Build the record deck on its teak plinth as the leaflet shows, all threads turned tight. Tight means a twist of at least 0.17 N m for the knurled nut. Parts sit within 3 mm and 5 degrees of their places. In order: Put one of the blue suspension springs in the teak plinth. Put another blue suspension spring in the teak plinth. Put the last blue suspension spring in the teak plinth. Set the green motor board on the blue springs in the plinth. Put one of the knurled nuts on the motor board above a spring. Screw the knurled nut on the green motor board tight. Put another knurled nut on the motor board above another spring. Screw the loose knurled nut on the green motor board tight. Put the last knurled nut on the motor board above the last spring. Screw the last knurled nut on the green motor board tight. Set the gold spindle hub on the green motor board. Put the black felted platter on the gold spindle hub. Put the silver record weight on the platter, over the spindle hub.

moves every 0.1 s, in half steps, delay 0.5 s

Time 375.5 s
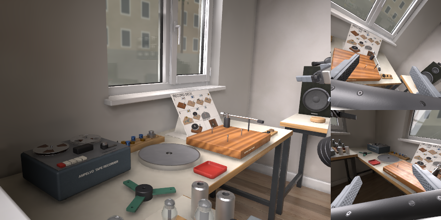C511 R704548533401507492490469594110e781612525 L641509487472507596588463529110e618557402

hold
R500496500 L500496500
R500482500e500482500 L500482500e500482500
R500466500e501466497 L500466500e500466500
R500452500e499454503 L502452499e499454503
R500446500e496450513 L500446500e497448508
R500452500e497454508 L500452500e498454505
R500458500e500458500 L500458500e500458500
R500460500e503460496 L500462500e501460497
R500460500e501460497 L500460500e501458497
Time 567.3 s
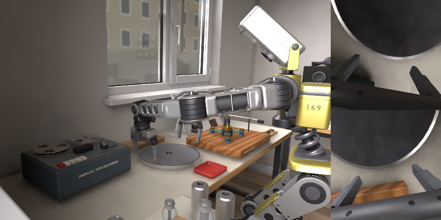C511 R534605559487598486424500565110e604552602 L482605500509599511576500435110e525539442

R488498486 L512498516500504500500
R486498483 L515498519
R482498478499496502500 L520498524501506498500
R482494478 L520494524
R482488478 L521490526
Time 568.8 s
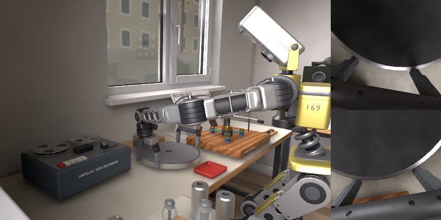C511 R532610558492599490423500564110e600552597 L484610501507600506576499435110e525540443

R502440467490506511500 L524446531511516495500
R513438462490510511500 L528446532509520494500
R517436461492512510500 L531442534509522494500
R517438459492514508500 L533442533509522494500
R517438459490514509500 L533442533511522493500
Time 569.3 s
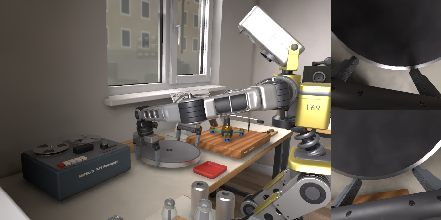C511 R532607557492599490424500565110e600551598 L484607501507600506576499435110e525538442

R515436459490514511500 L533444535511522493500
R513436462490514511500 L535444535509522494500
R513438462490512511500 L537444534509522494500
R512438462491512513500 L537446534510522491500
R512440462491512513500 L537446534510522491500
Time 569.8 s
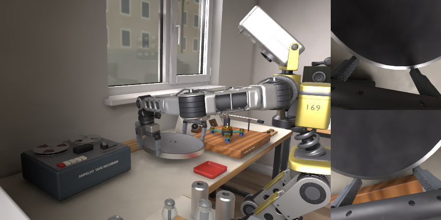C511 R541596553491599491432500573110e602547602 L486595503508600505567499426110e524534442

R510442463491512513500 L538448532508522492500
R508444465493512512500 L538450532508520492500
R504446466493510512500 L538452532508520490500
R499452469491508513500 L538458530508518490500
R491464478491504513500 L535470527
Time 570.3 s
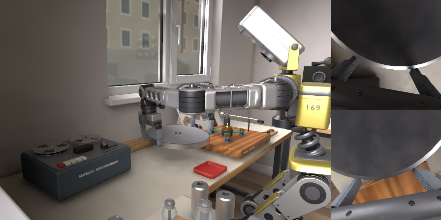C511 R549585547489599493442499581110e603543604 L489584505508600504557499418110e524530442

hold
L528488524
hold
hold
B500500499
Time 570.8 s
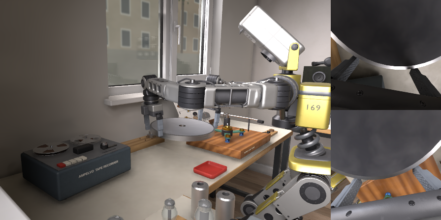C511 R555576544489599494450500586110e602540604 L491576507508600503550499413110e524527443

B498500492
B496500481
B493500469
L531488525 B491500459
L532488524 B489501449
R479482488 B487501440
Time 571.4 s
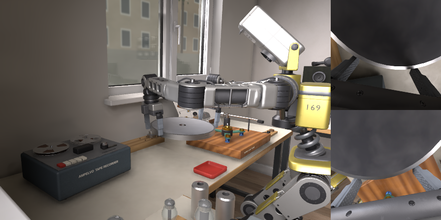C511 R555576544489599494450500587110e603540604 L491576507508600503549499413110e524527444

R479482489495500515500 L534488522 B485501432
B484501426
B483501423
L536488514505508488500 B482501421
B482501420
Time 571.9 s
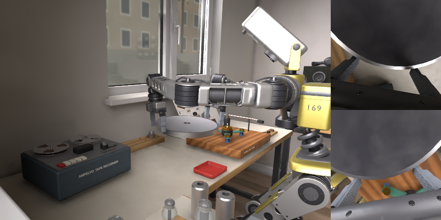C511 R566577552488599496463500593110e624540605 L497576526508600502536499407110e520527461

B483501422
R473484496 B484501426
L537488504 B485501431
B486501437
B488501445
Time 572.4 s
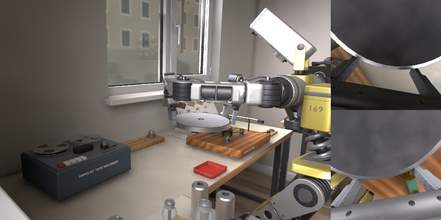C511 R591576564488599499491500600110e662540598 L517576558508600500508499400110e521527490

L535488497 B490501455
B493501466
R472482503 B495500477
B498500488
R472482504 L535488493
